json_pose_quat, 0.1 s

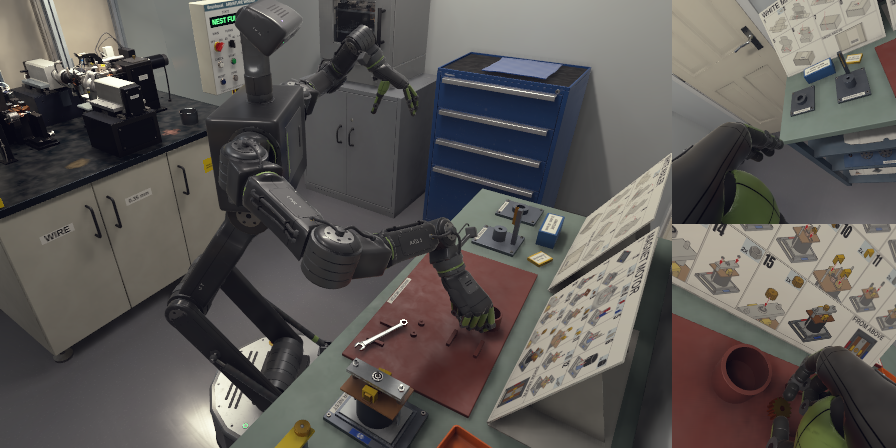R 542 -288 26, 0 0 -100, 75 -66 0, 8, tips 17 30 107, 18 63 108, 6 44 65, -10 40 58, -21 40 53. L 333 303 306, 0 0 -100, -100 0 0, 96, tips 15 12 123, 21 -106 124, 4 -106 125, -13 -107 122, -28 -104 102. Base. Camera 376 -1083 775, -13 84 -53, 99 15 -1
{"right": {"position": [0.542, -0.288, 0.026], "rotation": [0.002, -0.911, -0.413, 0.001], "gripper": 0.008, "thumb": [0.017, 0.030, 0.107], "index": [0.018, 0.063, 0.108], "middle": [0.006, 0.044, 0.065], "ring": [-0.010, 0.040, 0.058], "little": [-0.021, 0.040, 0.053]}, "left": {"position": [0.333, 0.303, 0.306], "rotation": [0.001, 0.708, -0.707, -0.001], "gripper": 0.096, "thumb": [0.015, 0.012, 0.123], "index": [0.021, -0.106, 0.124], "middle": [0.004, -0.106, 0.125], "ring": [-0.013, -0.107, 0.122], "little": [-0.028, -0.104, 0.102]}, "base": [0.000, 0.000, 0.000]}

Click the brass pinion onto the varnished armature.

{"right": {"position": [0.542, -0.289, 0.030], "gripper": 0.000, "thumb": [0.018, 0.042, 0.102], "index": [0.020, 0.051, 0.102], "middle": [0.006, 0.044, 0.064], "little": [-0.021, 0.040, 0.052]}}
